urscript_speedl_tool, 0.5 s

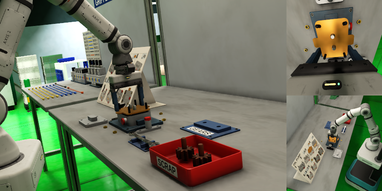R -84 235 1196, 0 100 0, -91 0 -42, 90. Camera 301, -2 17 99, 99 13 0

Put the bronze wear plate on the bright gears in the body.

speedl(in_tool([0.000, 0.000, 0.013, -0.01, -0.01, 0.00]), a=5)
rq_move(24)
